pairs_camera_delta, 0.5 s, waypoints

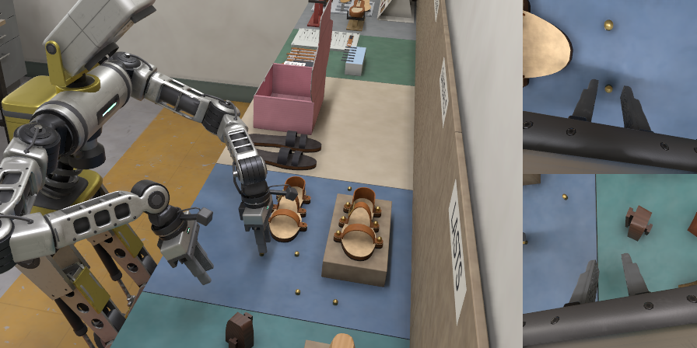R -116 203 1246, 48 76 44, -5 52 -85, 33. L 7 171 1487, 14 86 49, -22 51 -84, 32. Base. Camera 965, 2 -85 -53

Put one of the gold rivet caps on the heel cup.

R: position x=+0 y=+0 z=+0 | L: position x=-1 y=+21 z=+13 rotation rx=+0.5 ry=+0.5 rz=+0.1 | base forward=+0 left=+0 turn_left=+0.0
